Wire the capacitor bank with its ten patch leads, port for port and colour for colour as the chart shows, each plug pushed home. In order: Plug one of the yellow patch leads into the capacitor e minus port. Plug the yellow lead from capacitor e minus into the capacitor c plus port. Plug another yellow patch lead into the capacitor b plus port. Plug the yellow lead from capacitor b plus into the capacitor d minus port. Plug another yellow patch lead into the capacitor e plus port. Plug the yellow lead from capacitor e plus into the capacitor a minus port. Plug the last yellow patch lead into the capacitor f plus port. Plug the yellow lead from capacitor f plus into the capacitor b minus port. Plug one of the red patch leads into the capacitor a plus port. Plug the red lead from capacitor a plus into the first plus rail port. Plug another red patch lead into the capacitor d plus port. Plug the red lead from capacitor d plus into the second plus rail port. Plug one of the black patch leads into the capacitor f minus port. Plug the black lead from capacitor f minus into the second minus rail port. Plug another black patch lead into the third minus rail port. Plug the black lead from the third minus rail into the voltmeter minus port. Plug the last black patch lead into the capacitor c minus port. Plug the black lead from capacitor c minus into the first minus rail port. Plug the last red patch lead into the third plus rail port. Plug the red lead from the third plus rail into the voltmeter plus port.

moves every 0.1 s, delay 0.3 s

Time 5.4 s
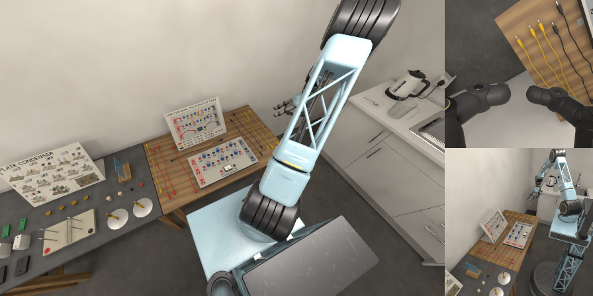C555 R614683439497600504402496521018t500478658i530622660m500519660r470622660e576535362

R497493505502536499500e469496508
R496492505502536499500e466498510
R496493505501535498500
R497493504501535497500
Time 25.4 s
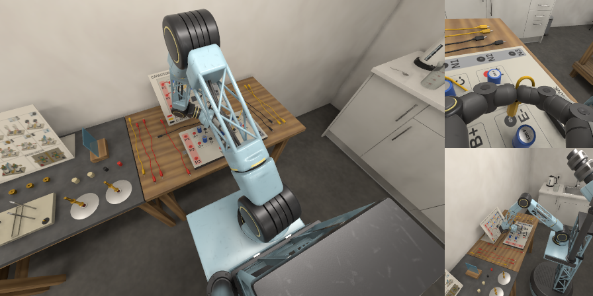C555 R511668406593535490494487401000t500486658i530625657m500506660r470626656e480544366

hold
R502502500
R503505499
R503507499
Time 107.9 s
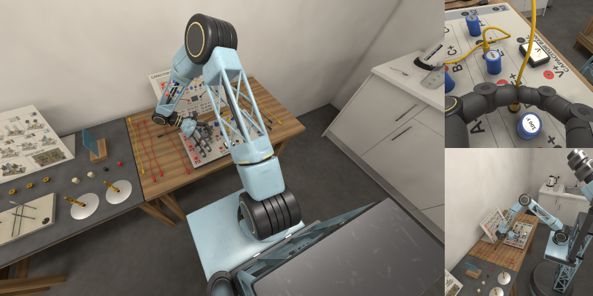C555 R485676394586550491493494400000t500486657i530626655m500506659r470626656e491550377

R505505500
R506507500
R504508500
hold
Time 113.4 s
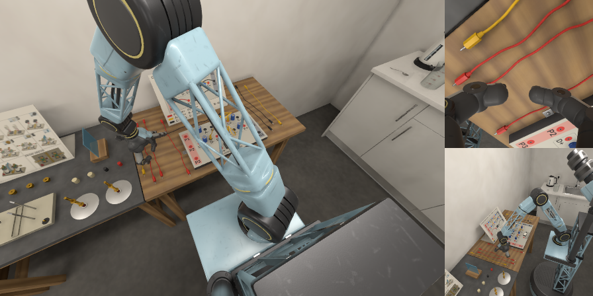C555 R410673359513599504524493597024t500475658i530625657m500522660r470625657e471518323

R492502493499508498500
R497501498
hold
hold
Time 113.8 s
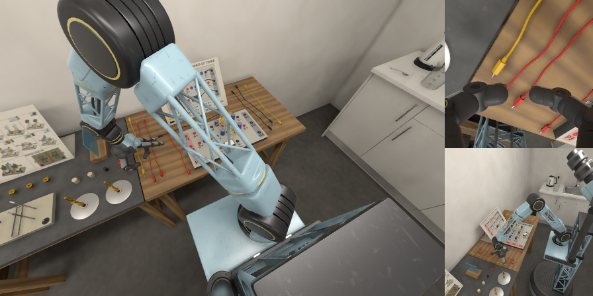C555 R400675351520598496554492584024t500475658i530625657m500522660r470625657e460525321

hold
R500500500500504501500t500503500m500498500
R500500500500508501500t500503499i500498501m500495498r500499501
R500501501500514500500t500501500i500500499m500499500r500499500
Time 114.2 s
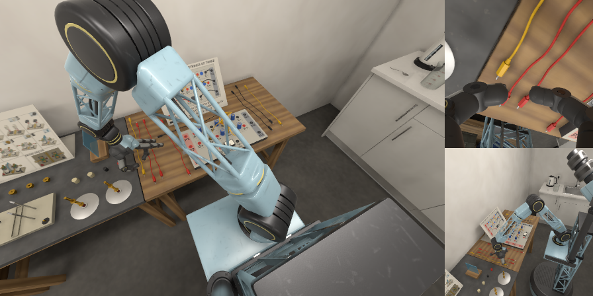C555 R399675351520598496555492583024t500475658i530625657m500522660r470625657e460525321

R499503501500519500500t500501499i500501500m500498499
R497507502500525500500t500505498i500497503m500492497r500498502
R496509503499529500500t500499500i500501500m500500501r500503497
R495511503499530500500t500500501r500504497
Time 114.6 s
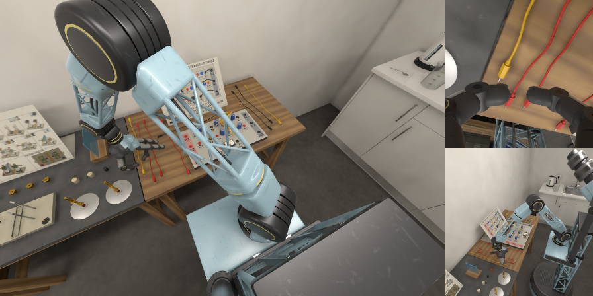C555 R399675351519598493567492574019t500477658i530623658m500520659r470623659e460525321

R495511503500528500500r500505496
R495509502500523501500
R496509502500517501500m500501500r500502498
R498512502500511500500
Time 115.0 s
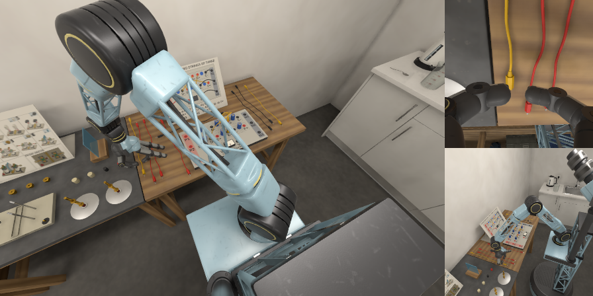C555 R397680352514598485593492536018t500478658i530625657m500519660r470623659e457528322

R500516501500506500500r500502498
R500520500
R501522500
R501518500
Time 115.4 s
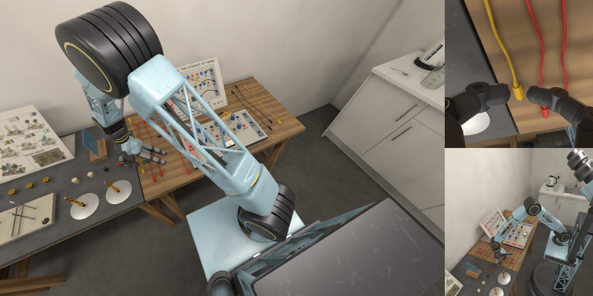C555 R396684352511598483598492519019t500478658i530625657m500520660r470623659e455530323

R501512500
R502508501
Rt500498502
Rt500498503
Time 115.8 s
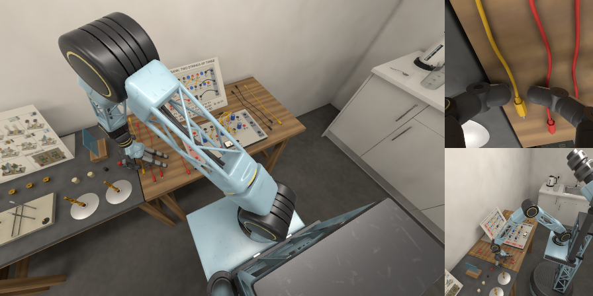C555 R395691352510598483598493518018t500479656i530625657m500520660r470623659e451534325

Rt500498504
R502506500t500498504m500501501
R502503499t500497505e500501503
R502500497m500501502
R502503496t500497505m500500501
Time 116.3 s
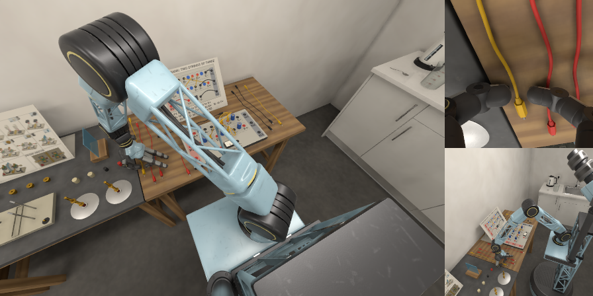C555 R395691352509598483598494518018t500479656i530625657m500520659r470623659e451534325

R501508495t500497504
R501509496
hold
hold
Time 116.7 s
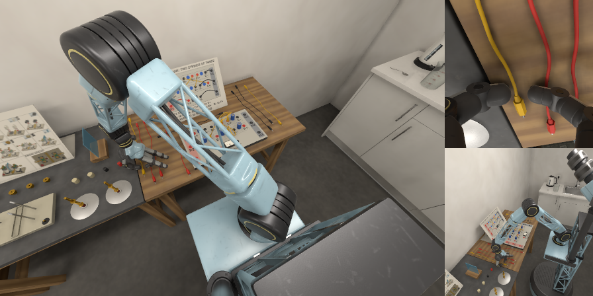C555 R395691352509598483598494518019t500479657i530625657m500521661r470623659e452534325

Rt500501502m500496500r500502498
R502508496t500503501m500495500
Rm500495500
Rm500495501
Rt500501502m500496501
Rt500501502m500496501
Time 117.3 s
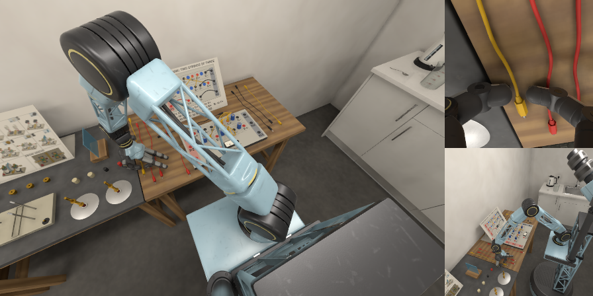C555 R395691351509598483598494518014t500481656i530625657m500518660r470622659e452534325

Rt500502502m500496501
Rm500496501
Rt500502502m500496501
Rt500502502m500497501
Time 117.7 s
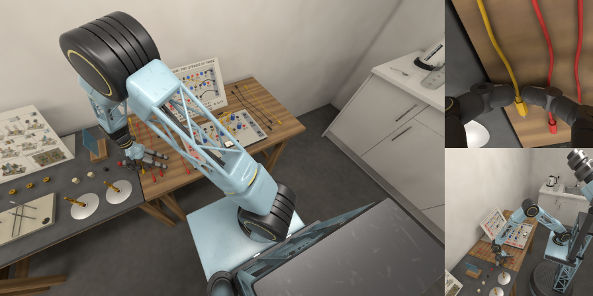C555 R395692351509598483598494518006t500483655i530625657m500512659r470622660e452534325

Rm500497501
Rt500502502m500496501
Rt500502502
Rt500498502m500500501
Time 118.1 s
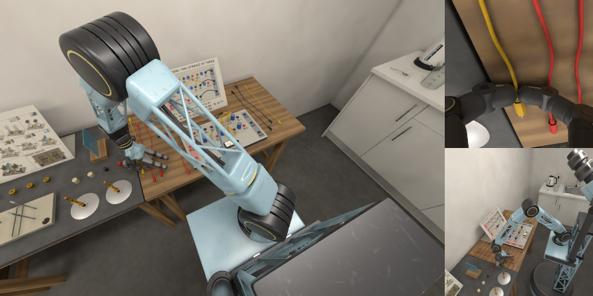C555 R395692351510598483598494518000t500485655i530625657m500508659r470622660e452534325

Rt500504499i500498502m500492496r500501499
Rt500509495i500495505m500483489r500497502
Rt500514493i500491508m500477484r500494505
Ri500491507r500492506
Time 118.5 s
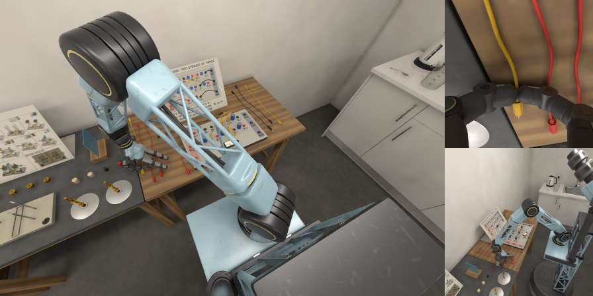C555 R395691351510598483598494518000t500486656i530625657m500508659r470622660e452534325

R502503499i500492506m500478485r500494504
R502496499i500492506r500496503
R501486500t500511495i500492506m500480488
R500473502t500510495i500492506m500483489
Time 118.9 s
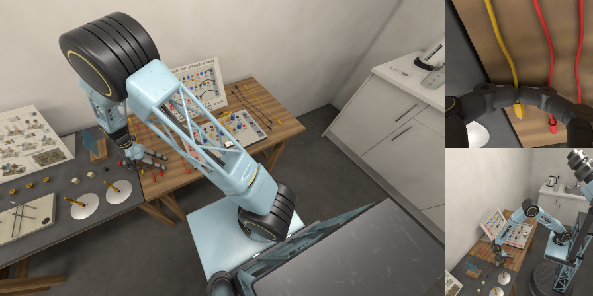C555 R395692351510598483598493518000t500486655i530619662m500507658r470612668e451534325

R499468503t500508496i500492505m500485491r500501499
R500473503t500507497i500494504m500488493r500499500
R499483502m500487492
R500493501i500496502m500488493r500496502
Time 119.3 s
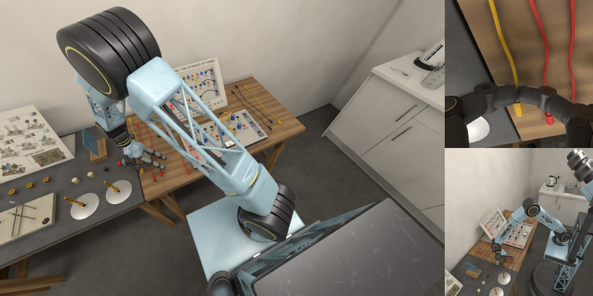C555 R396686351510598483598493518000t500487657i530611668m500507660r470609670e454531323

Ri500498501r500494504
Ri500498501r500493504
Ri500497501
Ri500511492r500511493
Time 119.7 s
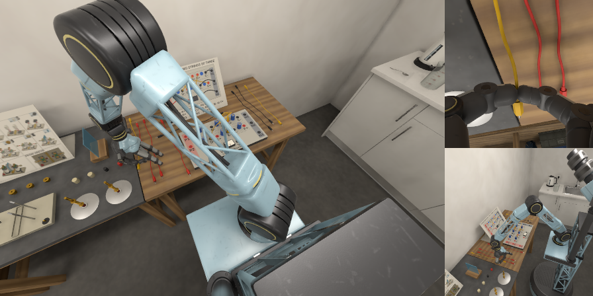C555 R396678352510598483598493518000t500486657i530605672m500507660r470607670e457527321

Ri500514491r500514491
Ri500514491r500514491
Ri500513490r500511492
Ri500510491r500510492
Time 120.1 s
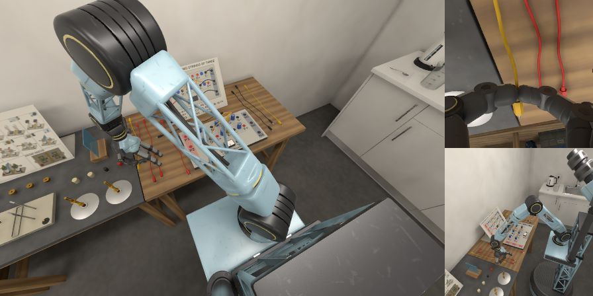C555 R396678352510598483598493518000t500487657i530603672m500507661r470603673e457527321

Ri500509492r500506495
Rr500505495
hold
hold
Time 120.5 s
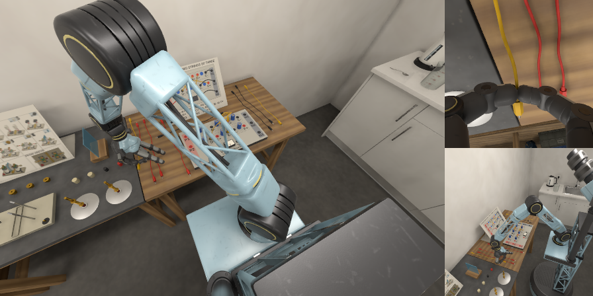C555 R396678352511598483598493518000t500487657i530621660m500507661r470620662e457527321

hold
R500492501501499500500
R499482502503498501500
R498468504505495502500
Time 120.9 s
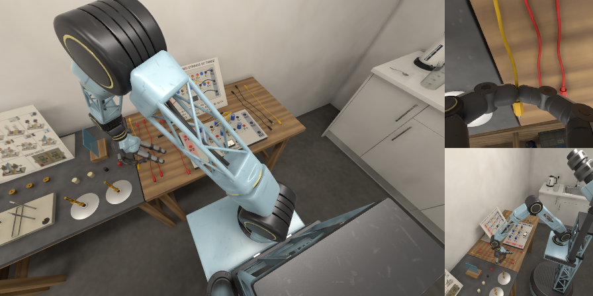C555 R396678352511598483598493518000t500487657i530626656m500507661r470620661e457527321

R498457506506493502500
R495445509508491503500
R493437513509489503500
R490434520509489503500
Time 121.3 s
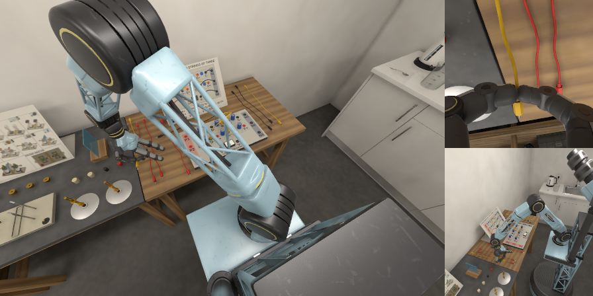C555 R395671353510599487597493521000t500487657i530626656m500507661r470620661e461523318

R487436527508489503500
R483440534507489503500
R481442538506489502500
R480445541505489502500
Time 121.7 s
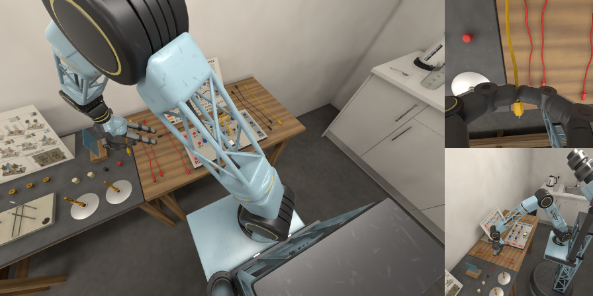C555 R391643360505600501593495536000t500487657i530626655m500507661r470620661e473512309

R478447543504489502500
R479448544504489503500e497507518
R479450542504489503500e497508519
R486454538504487503500
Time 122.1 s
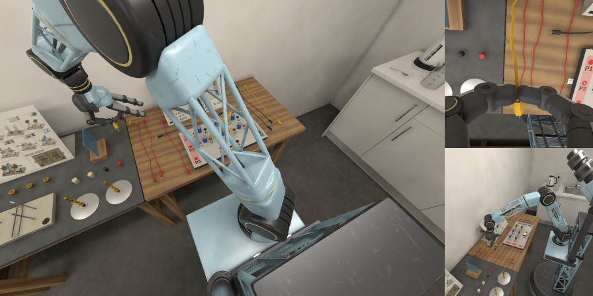C555 R385622374501600509587494549000t500487657i530626655m500507661r470620661e476511310

R495460531503484503500
R511470521503478502500
R526478512502473502500
R536486501501471502500
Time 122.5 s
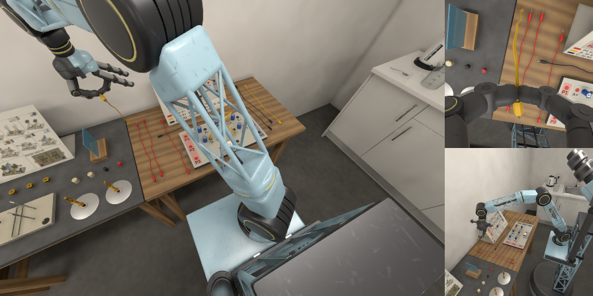C555 R376598393495599514576494565000t500487657i530626655m500507661r470620661e475514318

R540493495500472501500
R540498492500473500500
R539500492500474500500
R539500491499475500500
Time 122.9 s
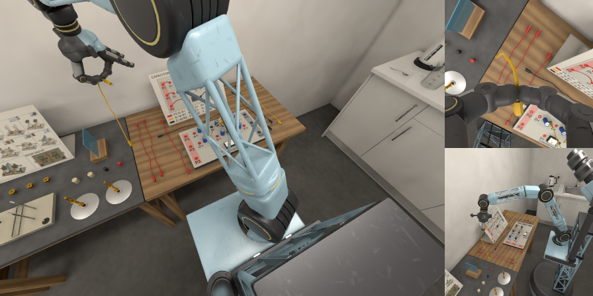C555 R385590397488598514550494586000t500487657i530626655m500507661r470620661e485509318

R539501492499476499500
R538505493500477499500
R536509495500480499500
R534514497499484499500
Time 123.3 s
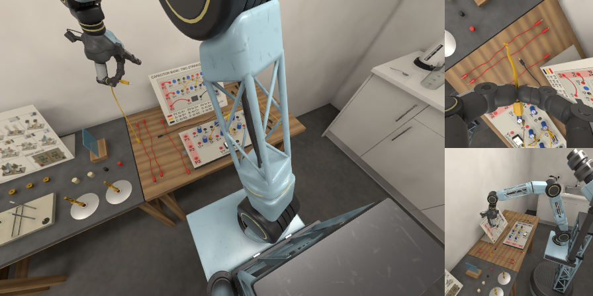C555 R401590393483598508514494599000t500487658i530626655m500507661r470620661e500502313

R531519499499488500500
R528524502499492500500
R526527503500494500500
R523527503500495500500
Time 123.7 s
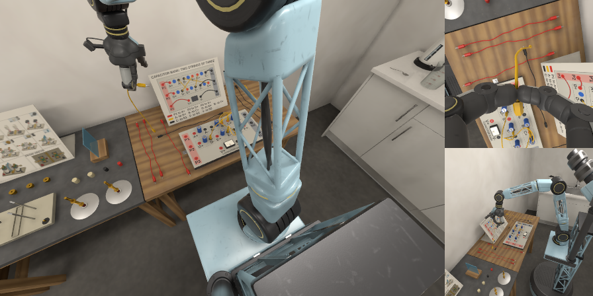C555 R417594391482598503484494599000t500487658i530626655m500507661r470620661e509499309

R521525502499496501500
R520521501498496506500
R521519500497496510500
R529518503496496515500
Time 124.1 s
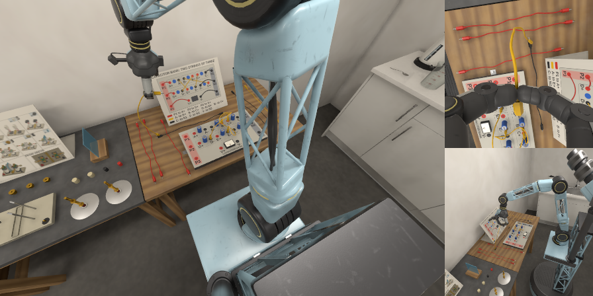C555 R429606391481598500473494596000t500487658i530626655m500507661r470620661e513498308

R536520507494495518500
R541522512493496519500
R543523514493497520500
R545524515492497520500
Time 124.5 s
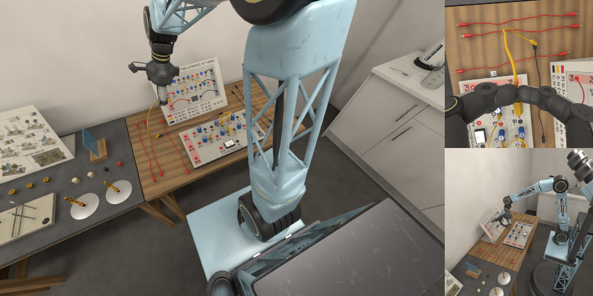C555 R437613392469595495469494595000t500487658i530626655m500507661r470620661e517498308

R547527516491497520500
R547531516490497520500
R544533515491497519500e516525561
R539534513491497517500
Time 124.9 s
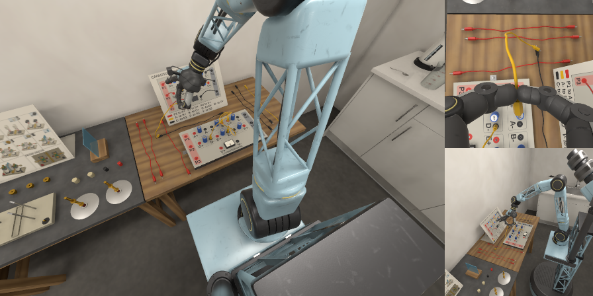C555 R454622396444582485465494593000t500486658i530626655m500507661r470620661e523499317

R535536512491497515500
R532538510491497513500
R527540508492497511500
R523542506493498510500
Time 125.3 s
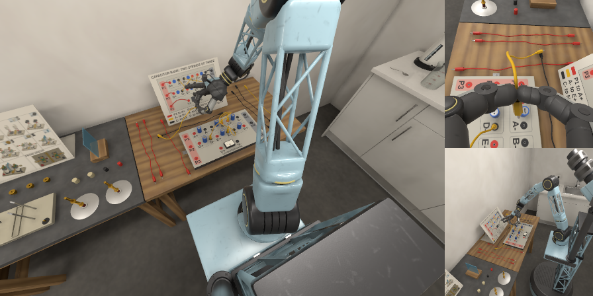C555 R471635402426561473462495592000t500486658i530626655m500507660r470620661e530509340

R518544504493498508500
R515545502493498506500
R508540501495498504500
R504530499497498502500
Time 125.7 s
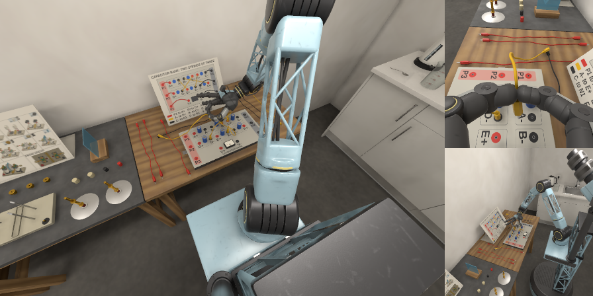C555 R483651405418544464459499591000t500486658i530626655m500507660r470620661e540525363

R501517499498499501500
R500507499
hold
hold
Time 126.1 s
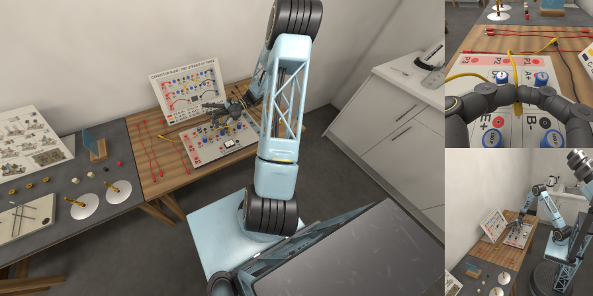C556 R487668405416535458456503590000t500486658i530626655m500507660r470620662e545543379

hold
hold
R504498494e498498498
R507497488
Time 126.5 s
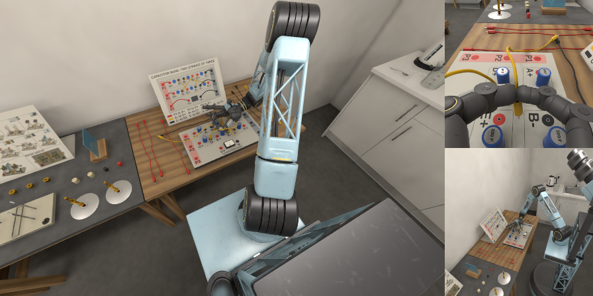C555 R487669405416535458456503590000t500486658i530626655m500507660r470620662e545543379

R509497484
R510498484
R505503488
R500508494
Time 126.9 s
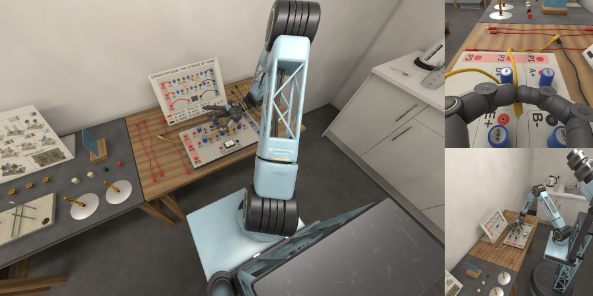C556 R488668403416535458456503590000t500486658i530626655m500507660r470620661e545541378

R498507498
hold
Rr500505495
hold
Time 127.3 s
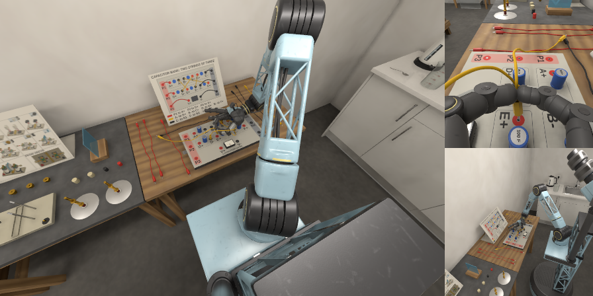C555 R490669398416535458456503590000t500486658i530626655m500507660r470620661e546540377

Rr500505495
R500503499
R499506498
R498508498r500505495
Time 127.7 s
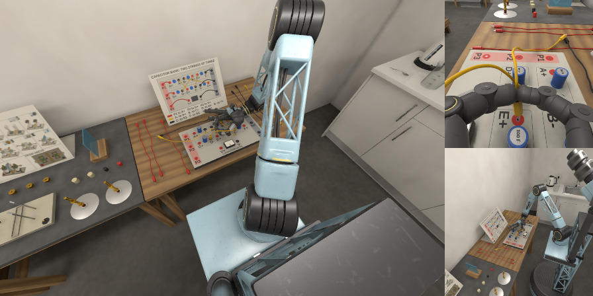C555 R490669398416535458456502590000t500486658i530626655m500507660r470620661e546540377

R497509498
R497511498r500505495
R497512499r500505495
R498512500495499499500r500505495
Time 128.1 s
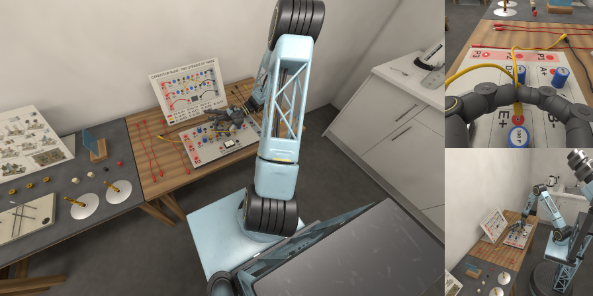C555 R490671398416536459456499590000t500486658i530626655m500507660r470623658e546541377

R501511502496499497500r500505495
R503508503498500495500r500505495
R504507504500501495500r500505495
R504507505502501495500r500499501
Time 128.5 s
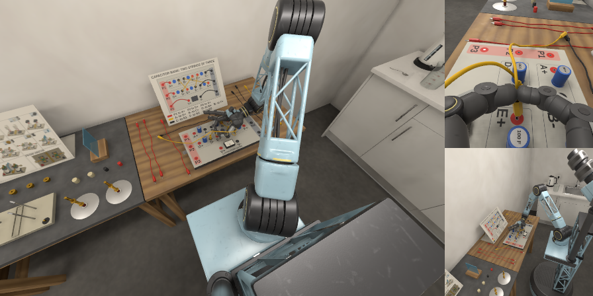C555 R489673397417539460455496589000t500486658i530626655m500507660r470628654e546540377

R505508505505501494500
R505510505505501495500r500497503
R506514505
R505517506
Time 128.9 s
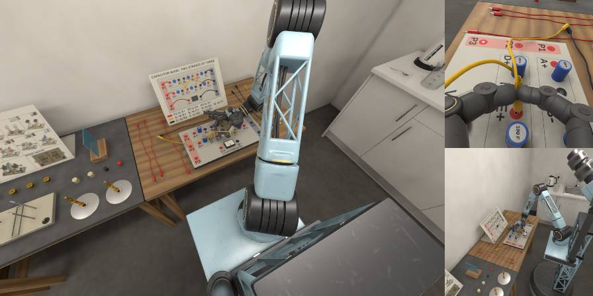C555 R490674398419546463455494589000t500486658i530626655m500508661r470629652e545537375

R502518506
R501518505
R504517505
R506517507r500504496
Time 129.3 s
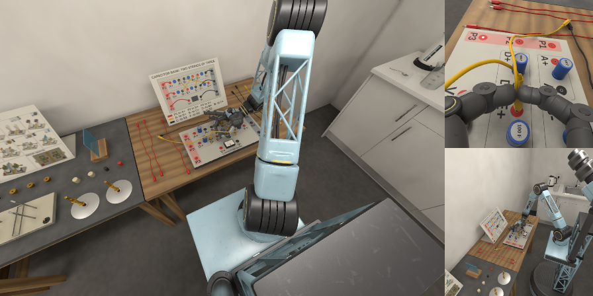C555 R490674398420549465456493589000t500485657i530626655m500507661r470626656e544536374

R506516509r500505495
R505516510
R506517509r500502498
R506517508r500498502
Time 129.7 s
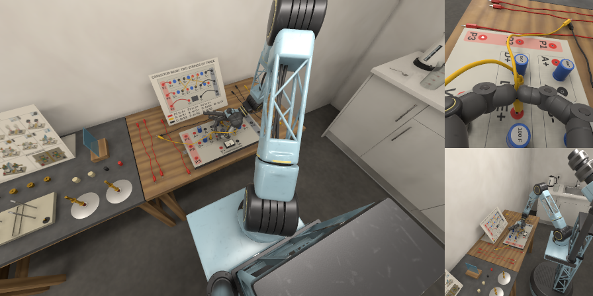C555 R490674398421550465455492589000t500485657i530626655m500507661r470627654e544535374

Rr500497503
hold
hold
hold
